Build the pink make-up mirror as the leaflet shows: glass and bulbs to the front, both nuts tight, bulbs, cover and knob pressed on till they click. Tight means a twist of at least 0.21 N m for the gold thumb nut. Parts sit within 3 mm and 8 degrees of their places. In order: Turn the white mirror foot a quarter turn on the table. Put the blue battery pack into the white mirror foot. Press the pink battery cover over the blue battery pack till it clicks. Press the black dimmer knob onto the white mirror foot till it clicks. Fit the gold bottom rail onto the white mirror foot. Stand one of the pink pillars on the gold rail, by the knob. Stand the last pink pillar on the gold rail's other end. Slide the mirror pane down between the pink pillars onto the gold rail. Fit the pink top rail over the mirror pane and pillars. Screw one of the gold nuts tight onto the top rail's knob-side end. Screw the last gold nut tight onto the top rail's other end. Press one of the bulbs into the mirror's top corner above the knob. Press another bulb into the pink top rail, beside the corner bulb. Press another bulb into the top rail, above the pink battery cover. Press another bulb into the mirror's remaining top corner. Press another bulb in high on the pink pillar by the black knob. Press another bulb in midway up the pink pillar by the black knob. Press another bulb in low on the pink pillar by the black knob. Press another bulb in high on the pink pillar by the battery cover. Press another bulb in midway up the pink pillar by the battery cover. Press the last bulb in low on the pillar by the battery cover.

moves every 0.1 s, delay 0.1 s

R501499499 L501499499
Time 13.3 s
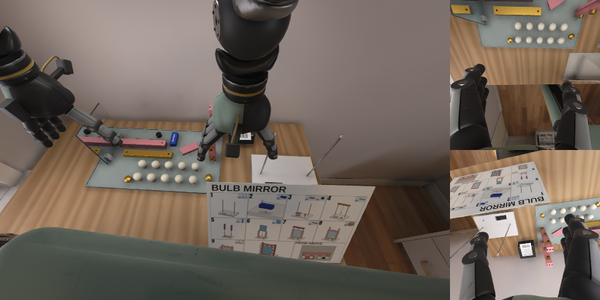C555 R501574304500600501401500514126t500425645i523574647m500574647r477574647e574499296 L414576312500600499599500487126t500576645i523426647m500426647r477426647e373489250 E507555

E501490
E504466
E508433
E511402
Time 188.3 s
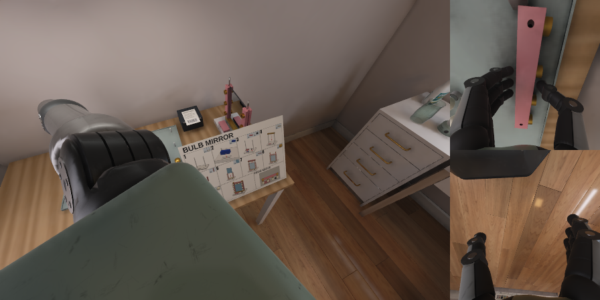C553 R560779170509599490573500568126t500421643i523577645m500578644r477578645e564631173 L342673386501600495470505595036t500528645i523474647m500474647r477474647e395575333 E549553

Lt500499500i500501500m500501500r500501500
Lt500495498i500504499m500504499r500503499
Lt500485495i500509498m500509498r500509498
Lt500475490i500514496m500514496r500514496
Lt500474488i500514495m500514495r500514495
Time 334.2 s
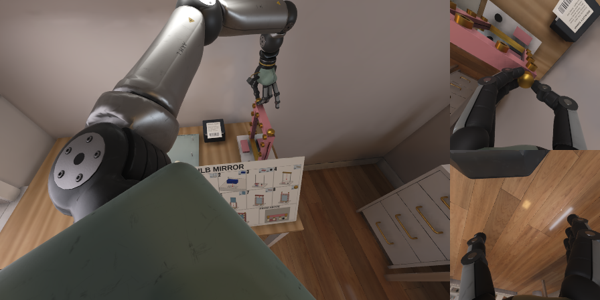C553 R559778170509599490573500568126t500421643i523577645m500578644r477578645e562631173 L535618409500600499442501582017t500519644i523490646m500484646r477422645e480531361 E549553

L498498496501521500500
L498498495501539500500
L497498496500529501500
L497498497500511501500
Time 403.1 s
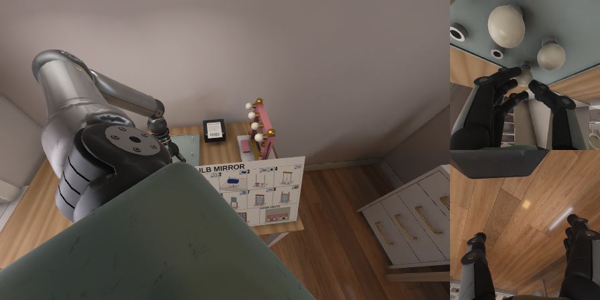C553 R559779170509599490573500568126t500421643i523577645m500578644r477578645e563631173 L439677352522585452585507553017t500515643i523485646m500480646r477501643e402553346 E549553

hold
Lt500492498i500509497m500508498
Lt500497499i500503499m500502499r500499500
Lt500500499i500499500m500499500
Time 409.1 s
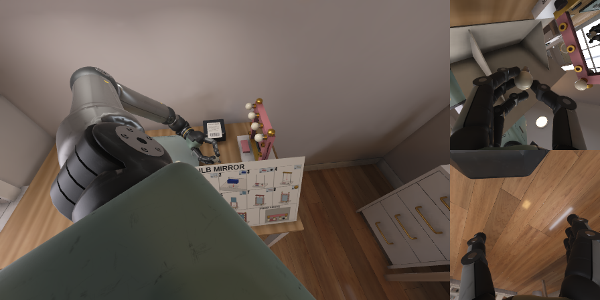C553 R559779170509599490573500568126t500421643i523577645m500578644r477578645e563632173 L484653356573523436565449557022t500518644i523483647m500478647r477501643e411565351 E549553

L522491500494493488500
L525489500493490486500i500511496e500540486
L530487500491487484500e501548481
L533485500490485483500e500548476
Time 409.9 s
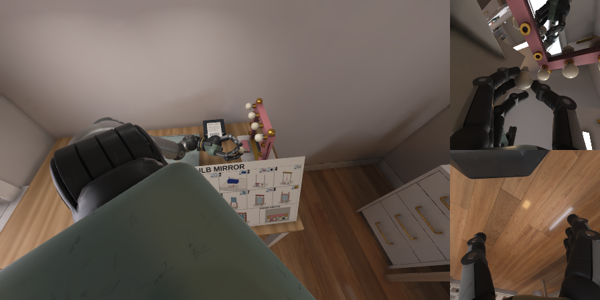C553 R559779170509599490573500568126t500421643i523577645m500578644r477578645e563631173 L511640358592474469513447584022t500518644i523483647m500478647r477501643e410594338 E549553

L513491500498491495500
L505496499499496498500
L501498499
hold
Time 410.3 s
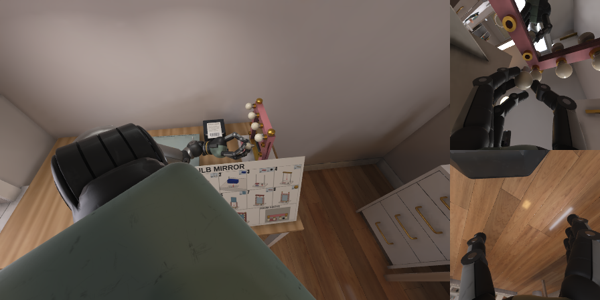C553 R559779170509599490573500568126t500421643i523577645m500578644r477578645e563631173 L516637359592467480500450586022t500518644i523483647m500478647r477501643e410599334 E549553

hold
L507500500
L516501501501499500500
L518500501501498500500
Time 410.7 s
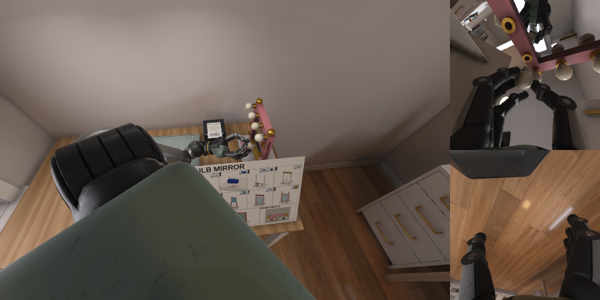C553 R559779171509599490573500568126t500421643i523577645m500578644r477578645e563632173 L518637359592467481500449586022t500518644i523483647m500478647r477501643e411599334 E549553

L515500500
L510499500
L506499500
L503499500
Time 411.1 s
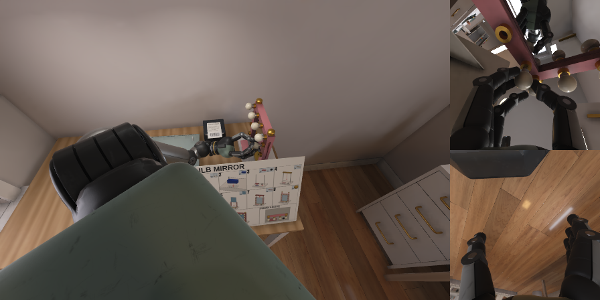C553 R559779170509599490573500568126t500421643i523577645m500578644r477578645e563631173 L524637359593467482499449586022t500518644i523483647m500478647r477501643e414601335 E549553

hold
hold
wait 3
L499499498
hold
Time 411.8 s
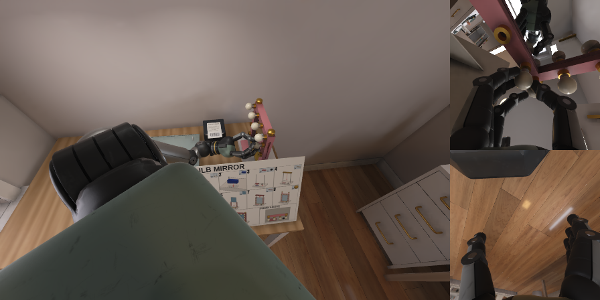C553 R559779170509599490573500568126t500421643i523577645m500578644r477578645e563631173 L524637360593467482499449586022t500518644i523483647m500478647r477501643e415601336 E549553

L499499499t500487496m500514496
hold
hold
hold
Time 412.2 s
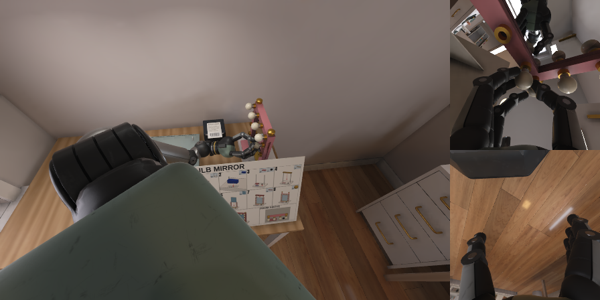C553 R559779170509599490573500568126t500421643i523577645m500578644r477578645e563631173 L524637360593467482499449586022t500518645i523484646m500478647r477501643e415601336 E549553

L502499499
L504499499
L504499500
L504499500
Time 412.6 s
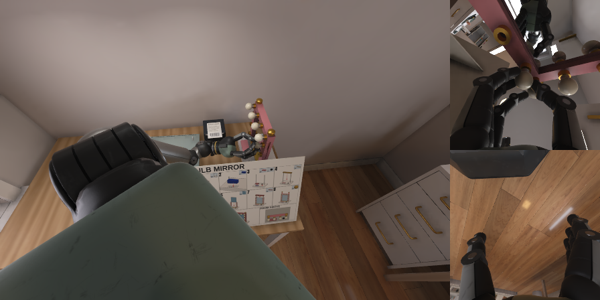C553 R559779170509599490573500568126t500421643i523577645m500578644r477578645e563631173 L525637360593467482499449586022t500518645i523484646m500478647r477501643e415601336 E549553

hold
hold
L499499499
L498499498
L498499498
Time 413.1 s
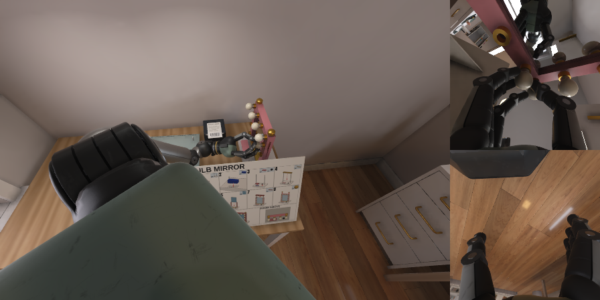C553 R559779170509599490573500568126t500421643i523577645m500578644r477578645e563631173 L525638360593467482499449586022t500518645i523484647m500478647r477501643e415602336 E549553

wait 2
Lt500493497i500505498m500507498
L499499499t500500499i500501500m500500501
Lt500501500i500499500m500499500r500499500
L500499499
Lt500501500i500499499m500499499r500498500
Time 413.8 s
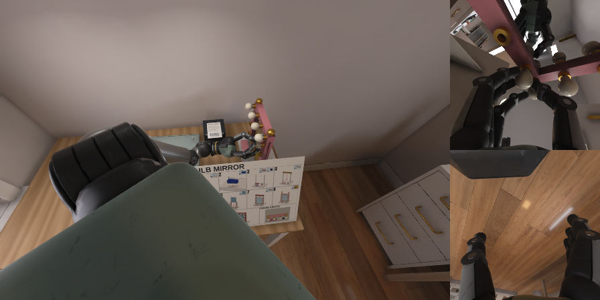C553 R559779170509599490573500568126t500421643i523577645m500578644r477578645e563631173 L525638360593467482499449586026t500520645i523482647m500477648r477501643e415602336 E549553

Li500499500r500498500
Lt500505500i500495500m500495500r500494501
Lt500509500i500491500m500493500r500485503
Lt500511500i500488500m500491500r500481503
Lt500507500i500493500r500480502
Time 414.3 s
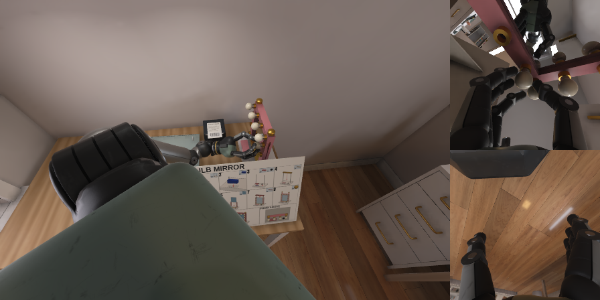C553 R559779170509599490573500568126t500421643i523577645m500578644r477578645e563631173 L525638360593467482499449586034t500524645i523477647m500472647r477494644e415602336 E549553

Li500497500m500497500r500484501
L499499499m500501500
L489499497
L476499495m500503500
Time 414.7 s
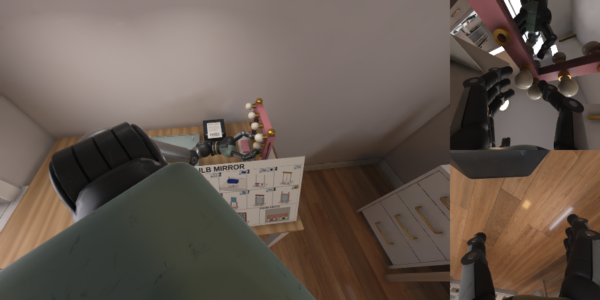C553 R559779170509599490573500568126t500421643i523577645m500578644r477578645e563631173 L525638360593467482499449586046t500531645i523471647m500467647r477473647e415602336 E549553

L462501495501503503500m500503500
L451504497501506507500
L444506501503510514500
L440508504505514520500
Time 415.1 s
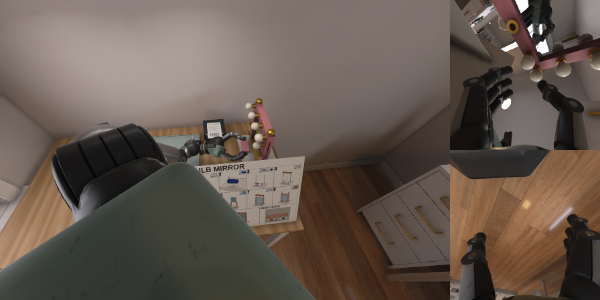C553 R559779171509599490573500568126t500421643i523577645m500578644r477578645e563631173 L510639359594473478505448585043t500531645i523471647m500470647r477471647e408595335 E549553

L438508505507514523500
L438507504509512524500
L438505503510510524500
L437504503510507524500
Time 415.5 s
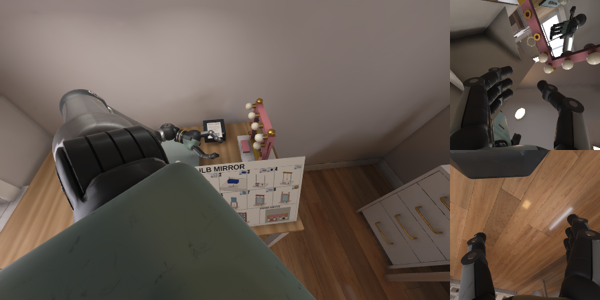C553 R560779170509599490573500568126t500421643i523577645m500578644r477578645e563631173 L483643361591507459538447576043t500531645i523471647m500470647r477471647e403571343 E549553

L437504502510504524500
L438504501509502523500
L437505501508500523500
L437506500507498523500
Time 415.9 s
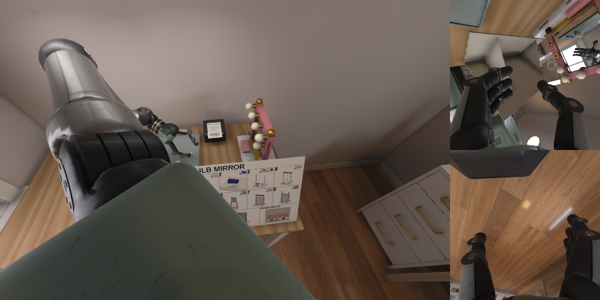C553 R560779170509599490573500568126t500421643i523577645m500578644r477578645e563631173 L455647363579544457561455565043t500531645i523471647m500470647r477471647e408546350 E549553

L439507499506495522500
L438508499504493521500
L439510498502492520500
L438513498500490519500
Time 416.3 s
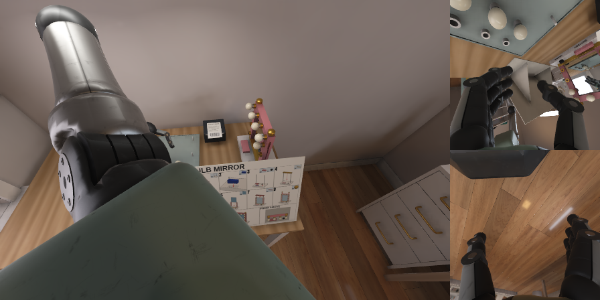C553 R559779170509599490573500568126t500421643i523577645m500578644r477578645e563631173 L427651364562572468569471566043t500531645i523471647m500470647r477471647e415535353 E549553

L440516498498488517500
L440520497496486516500
L446523496494486513500
L450525495494486510500
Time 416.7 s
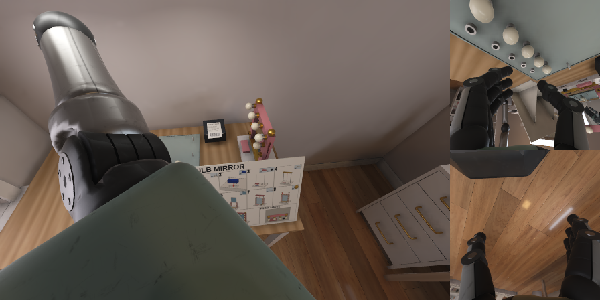C553 R560779170509599490573500568126t500421643i523577645m500578644r477578645e563631173 L400658364546585475562490578043t500531645i523471647m500470647r477471647e411539352 E549553

L463521496495489507500
L476516497496492504500
L488508498498495503500
L496502498
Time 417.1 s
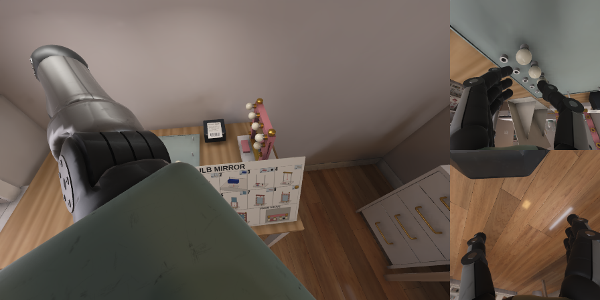C553 R560779170509599490573500568126t500421643i523577645m500578644r477578645e564632173 L383668363541588475548503588043t500531645i523471647m500470647r477471647e403552346 E549553

L500499499
hold
hold
hold
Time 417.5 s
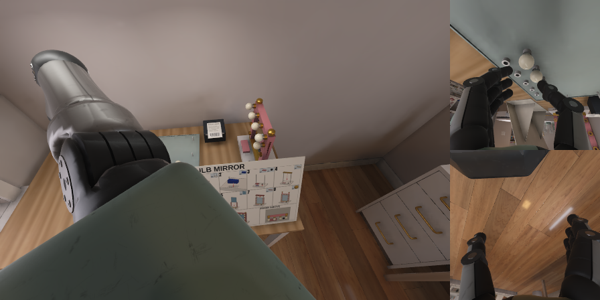C553 R560779170509599490573500568126t500421643i523577645m500578644r477578645e563632173 L382669363540588475546504588043t500531645i523471647m500470647r477471647e402553346 E549553

L499511500
L499522500501501500500
L499524499
L499519499
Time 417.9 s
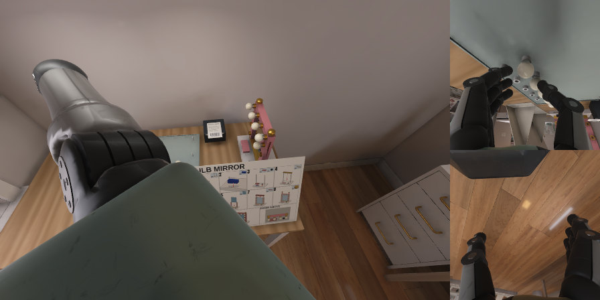C553 R560779170509599490573500568126t500421643i523577645m500578644r477578645e563632173 L382675363540588475547504588043t500531645i523471647m500470647r477471647e401557344 E549553

L501512499
L501503499
hold
hold
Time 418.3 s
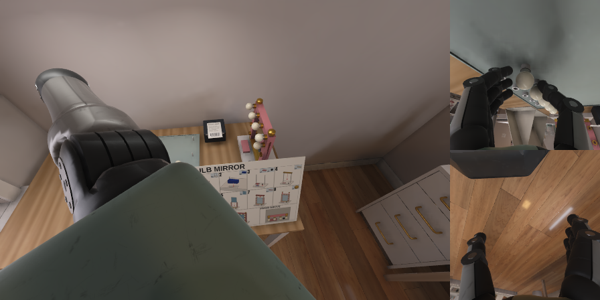C553 R560779170509599490573500568126t500421643i523577645m500578644r477578645e563632173 L382679363540588475547503588043t500531645i523471647m500470647r477471647e400561342 E549553

Lt500497500i500502500m500503500r500502500
Lt500494500i500505500m500506500r500505500
Li500505500
Lt500494500i500505500m500506500r500505500
Lt500494500i500505500m500506500r500505500
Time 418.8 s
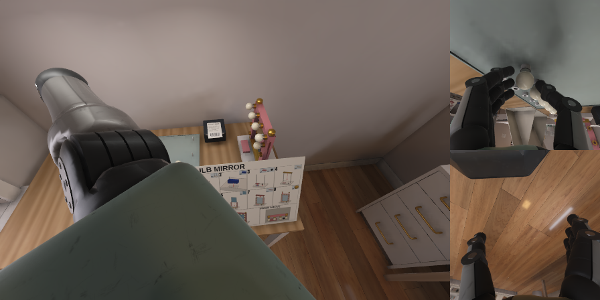C553 R560779170509599490573500568126t500421643i523577645m500578644r477578645e563632173 L382679363540588475547503588034t500527645i523474647m500475647r477475647e400561343 E549553

L500499499t500494500i500505500m500506500r500505500
Lt500494500i500505500m500506500r500505500
Lt500499499i500505500m500501499r500505500
Lt500500499i500505500r500505500
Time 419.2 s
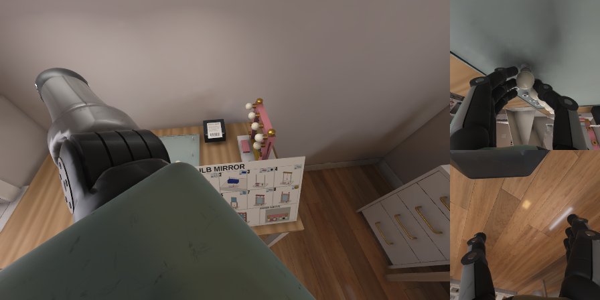C553 R560779170509599490573500568126t500421643i523577645m500578644r477578645e563632173 L382679363540589475547503588025t500522646i523480647m500479648r477481647e400561343 E549553

Li500505500r500505500
Li500505500r500505500
Li500501500r500505500
Lr500505500
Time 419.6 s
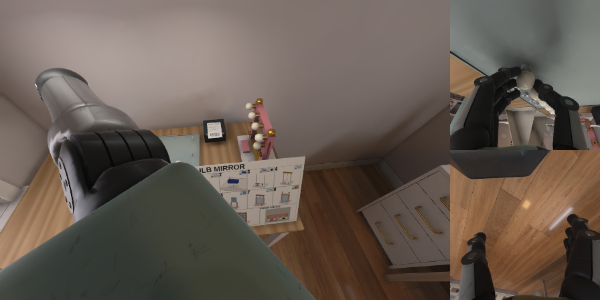C553 R560779170509599490573500568126t500421643i523577645m500578644r477578645e563632173 L382679363539588475547503588026t500523645i523485647m500479647r477486647e400561343 E549553

Lr500505500
Lr500505500
Lr500505500
Lt500493498i500505498m500503499r500502498
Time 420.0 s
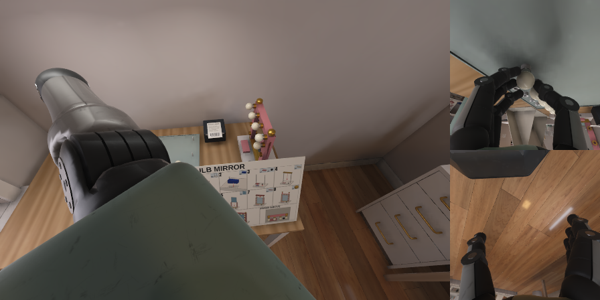C553 R560779170509599490573500568126t500421643i523577645m500578644r477578645e563632173 L382679363539589475547503588026t500523645i523484647m500479647r477492647e400561343 E549553

Lt500487495i500508497m500507498r500504497
L500497499t500482493i500510496m500509497r500505496
L500487499t500484494m500510497r500504498
L501476499t500486495i500511496r500503499
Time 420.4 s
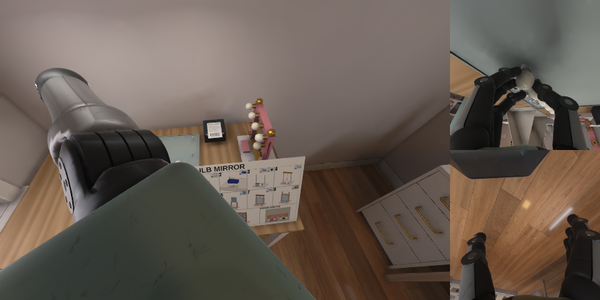C553 R560779170509599490573500568126t500421643i523577645m500578644r477578645e563631173 L382679363540588475547503588023t500520644i523485647m500479646r477497644e400561343 E549553

L501473499m500511497
L501476499
L501486499
L501495499
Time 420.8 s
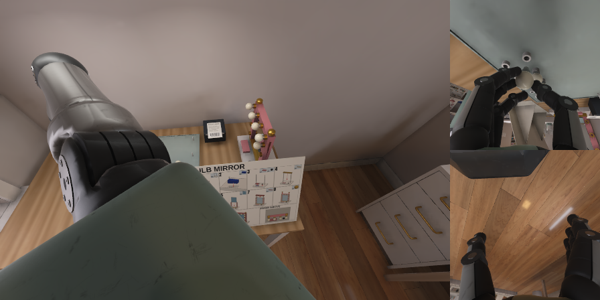C553 R560779170509599490573500568126t500421643i523577645m500578644r477578645e563632173 L381669363539589476547503588022t500519644i523485647m500479647r477500643e402553346 E549553

L500499498
hold
L501497499500500499500
L506488501501503496500
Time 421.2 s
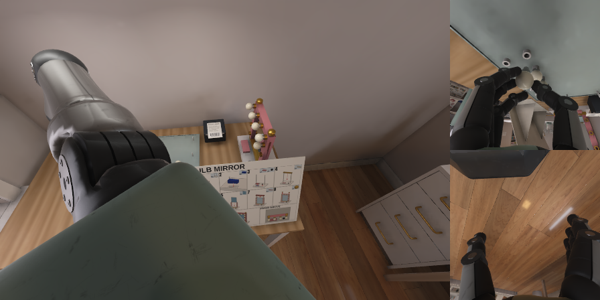C553 R560779170509599490573500568126t500421643i523577645m500578644r477578645e563632173 L382668363539589475547503588022t500519644i523485647m500479647r477500643e402552346 E549553

L514478503502507492500
L532475505504510488500
L549477505505511485500
L560481505506512484500
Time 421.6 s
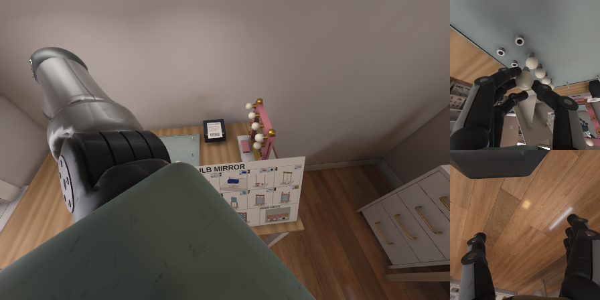C553 R560779170509599490573500568126t500421643i523577645m500578644r477578645e563632173 L389661365547585474555495584022t500519644i523485647m500479647r477500643e403550347 E549553

L565486505507511484500
L566491503507510484500
L565495502507510484500
L565497501508510485500
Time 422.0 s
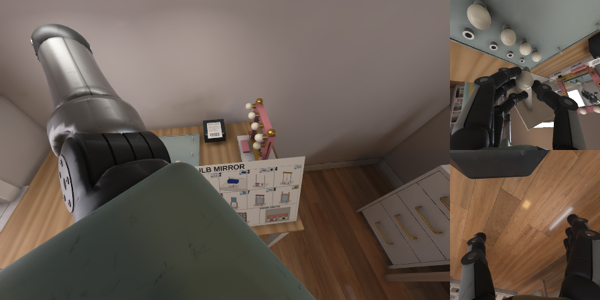C553 R559779170509599490573500568126t500421643i523577645m500578644r477578645e563632173 L416654367561574473564473572022t500519644i523485647m500479647r477500643e409542351 E549553

L567497500509509485500
L566498499510508484500
L565500499510508484500
L565501498511508483500
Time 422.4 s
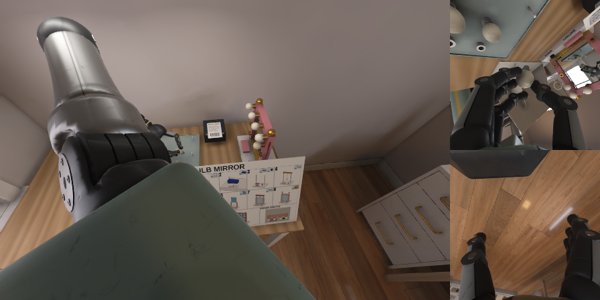C553 R559779170509599490573500568126t500421643i523577645m500578644r477578645e563631173 L446653367574561472564449558020t500518644i523486647m500481646r477500643e412540352 E549553

L564501496512508483500
L565502495513508482500t500489496i500511496m500510497r500501500
L565502494514507482500
L564503493515506481500
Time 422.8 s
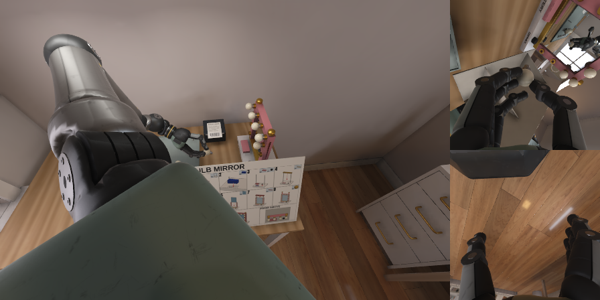C553 R559779170509599490573500568126t500421643i523577645m500578644r477578645e563631173 L475654365585545471553425539017t500517643i523487646m500482646r477500643e409549351 E549553

L562503491516505479500
L560502489518505478500
L555502487518504479500
L543502488515503483500
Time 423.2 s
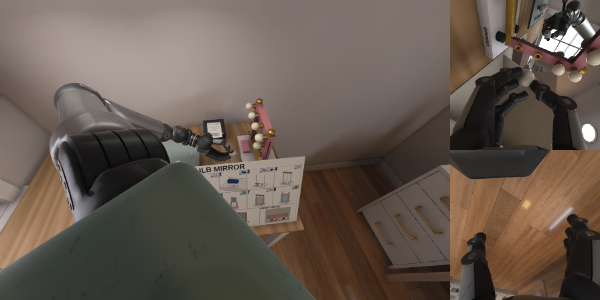C553 R560779170509599490573500568126t500421643i523577645m500578644r477578645e563631173 L503655361593522471527405516017t500517643i523487646m500482646r477501643e402574342 E549553

L528501490510501488500
L513500494506500494500
L503500497502500498500
hold
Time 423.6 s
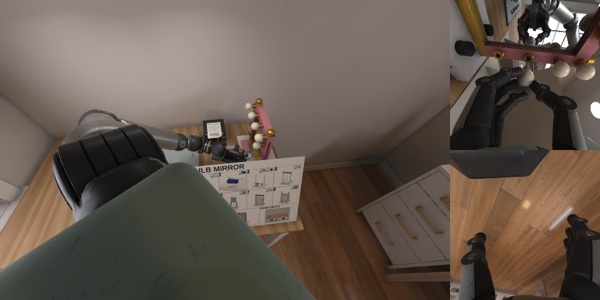C553 R559779170509599490573500568126t500421643i523577645m500578644r477578645e563631173 L516655357595507470508400500017t500517643i523487646m500482646r477501643e406588339 E549553

hold
L507498501500503502500
L515498502499505504500
L515497502499504503500
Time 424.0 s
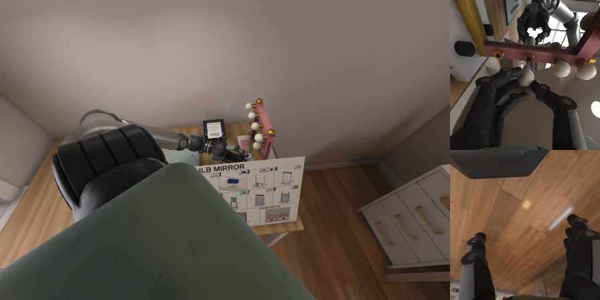C553 R560779170509599490573500568126t500421643i523577645m500578644r477578645e563632173 L517655357595508469508400500017t500517643i523487646m500482646r477501643e408588340 E549553

L510499500500502502500
L506499499
L505498499
L506499499
